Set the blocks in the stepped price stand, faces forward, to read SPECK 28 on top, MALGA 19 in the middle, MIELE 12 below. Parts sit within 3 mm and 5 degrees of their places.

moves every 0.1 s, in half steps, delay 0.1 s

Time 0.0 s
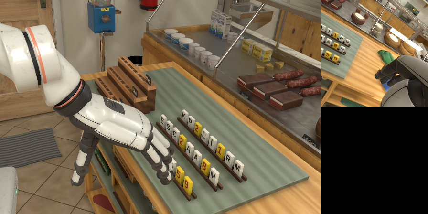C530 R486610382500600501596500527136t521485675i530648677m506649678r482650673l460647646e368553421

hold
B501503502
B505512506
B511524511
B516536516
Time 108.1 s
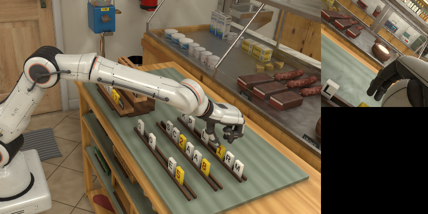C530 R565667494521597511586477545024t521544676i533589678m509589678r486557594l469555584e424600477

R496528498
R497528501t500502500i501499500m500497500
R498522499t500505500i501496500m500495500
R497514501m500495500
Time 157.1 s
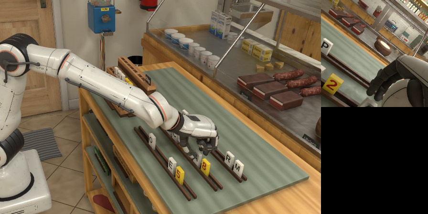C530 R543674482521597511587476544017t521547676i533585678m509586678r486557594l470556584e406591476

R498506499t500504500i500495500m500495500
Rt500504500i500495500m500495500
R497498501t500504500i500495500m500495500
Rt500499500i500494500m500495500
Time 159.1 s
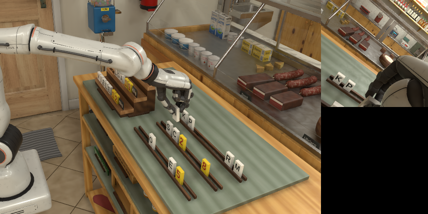C530 R519646521522597509586476545007t521551676i533579678m508579677r486560580l469559572e378586482

R442468590499500502500
R444470586497500501500
R442470590
R443468588499498502500
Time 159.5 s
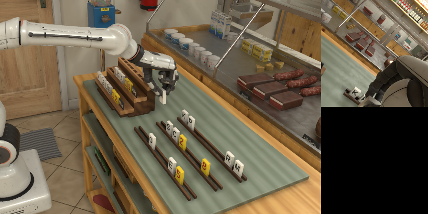C530 R506640541522597507587477545007t521551676i533579678m508579677r486560580l469559572e371586479

R442468590499498502500
R443468588
R442470590499500502500
R445470589497500501500
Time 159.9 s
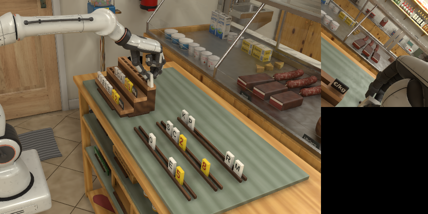C530 R495634558522597505587478545007t521551676i533579678m508579677r486560580l469559572e370587477

R445472589
R443470588499498502500
R444470586497498501500
R443470588
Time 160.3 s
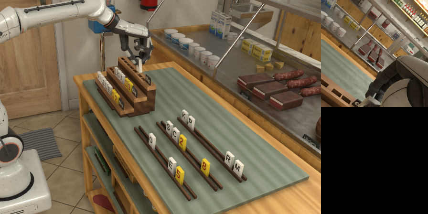C530 R483627577522598503587479546007t521551676i533579678m508579677r486560580l469559572e375586480

R444470586499498502500
R444470586499498502500
R443470588497498501500
R443472588
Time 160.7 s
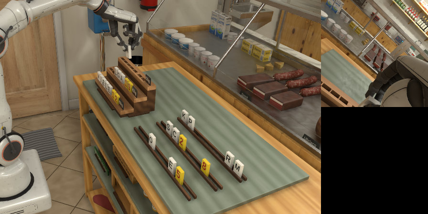C530 R470620599522598501586480547007t521551676i533579678m508579677r486560580l469559572e381587488

R442476590499500502500
R445488584499500502500
R451522574
R458556564500498500500
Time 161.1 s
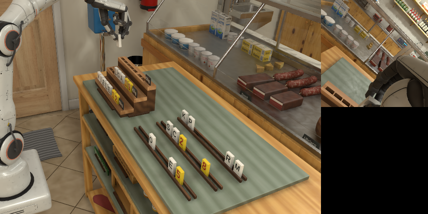C530 R459620616521598500587481546007t521551676i533579678m508579677r486560580l469559572e385589502

R470586545
R482596525
R490600511
R496596505
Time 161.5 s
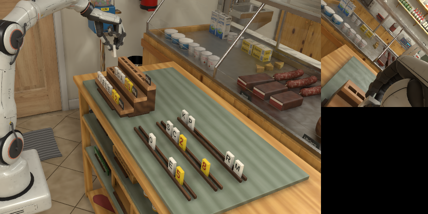C530 R455640623522598499586481547007t521551676i533579678m508579677r486560580l469559572e384590505

R498578499
R499552497
R500524496
hold
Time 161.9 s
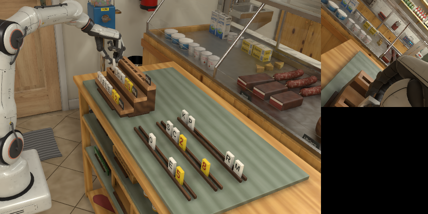C530 R454653624521598500586481547007t521551676i533579678m508579677r486560580l469559572e384590505

hold
R499498497
hold
R502502496501502503500
R507504494503504504500
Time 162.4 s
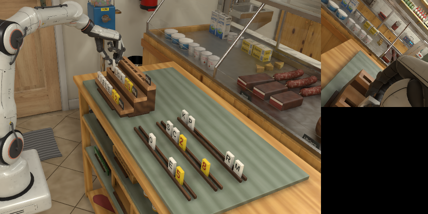C530 R455653623520598500587482546007t521551676i533579678m508579677r486560580l469559572e384590505

R505506494
R502506496
R499504497
R499506497
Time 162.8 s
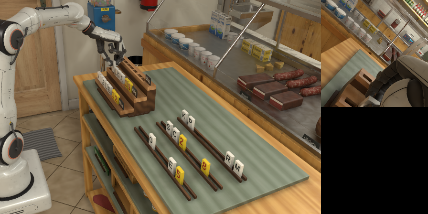C530 R455655623520598501587482545007t521551676i533579678m508579677r486560580l469559572e385590505

R498504499502500501500
R500502500505500503500t501518494m500494498r500501499
R503504493513500506500
R504506486516500508500
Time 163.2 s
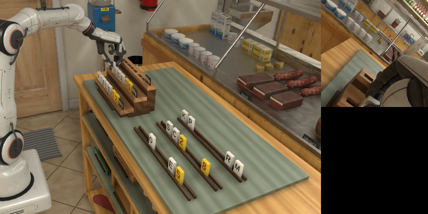C530 R455656623518598505588482544007t520551676i533579678m509580678r486561579l469559572e384589503

R503502488513500506500
hold
hold
hold
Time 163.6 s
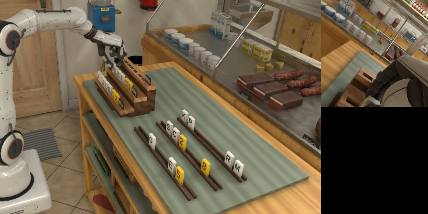C530 R456657622515598510588482544007t520551676i533579678m509580678r486561579l469559572e384588500

hold
hold
R500498496
R501500494
hold
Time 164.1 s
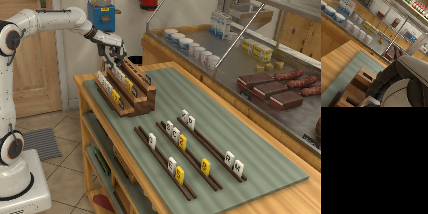C530 R456657622515598510588482544007t520551676i533579678m509580678r486561579l469559572e384588500

hold
R501498498
hold
R499502497
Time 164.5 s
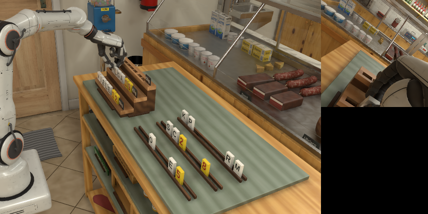C530 R456657622515598510588482543007t520551676i533579678m509580678r486561579l469559572e384588500

R497508496499504502500
R498512499t503518494m499492496
R498512499
R499506497t501509497i499495498m500496498
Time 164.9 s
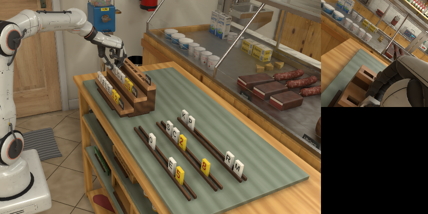C530 R456660622514599509589483542007t521551676i533579678m508580678r486561579l469559572e384589501

R498500495502500501500t499500500i500500501m501500500
Rt500499500i500501500m500501500
Rt500499500i500501500m500502500
Rt500498500i500502499m500502500
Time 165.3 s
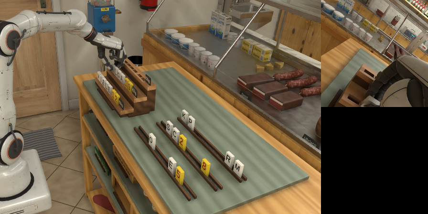C530 R455660622514598510589483542010t520550676i534581679m509582678r486561579l469559572e384589501

Rt500497500i500503500m500503500
Rt500497500i500504500m500503500
Rt500499500i500502500m500503500
Rm500503501
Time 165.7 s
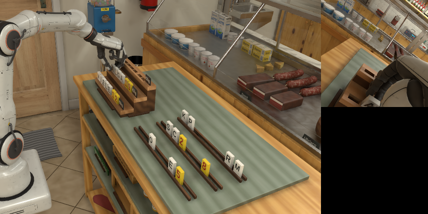C530 R455660622514598510589483542016t520547676i534585678m509584677r486561579l469559572e384589501

Rm500503501
Rm500504501
R499496497
R499484497t501497500i500504500m500508501r500498505l501498505
R499466497
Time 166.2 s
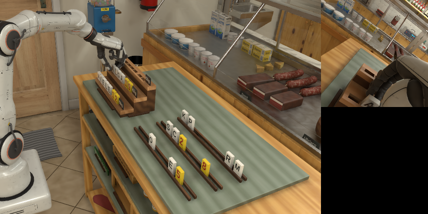C530 R455659622514598510589483542019t520547676i534586678m509588678r486560580l469559573e384588500

R506442487m500506500r500498510l501497508
R516426472m500500499l500499505
R528426449m500497499l500500504
R541446427r500500503l501500502
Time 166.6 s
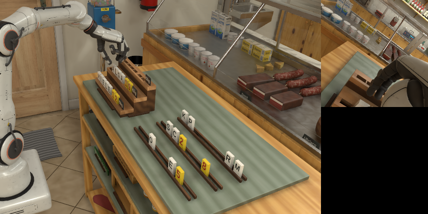C530 R457647618514598510589483542025t521544676i534589678m509592678r486558590l469556581e383587496

R550470413499500497500m500498500r500500503l501500502
R553486408l500500502
R551496407r500499502l500500502
R554500404
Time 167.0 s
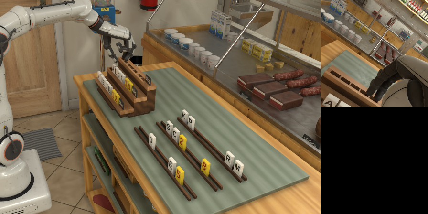C530 R468641599515598510589482542023t521544676i534589678m509589678r486558593l469556583e378586484

R555500402501500498500l501499501
R554498404
R553498406499500497500
R555498407
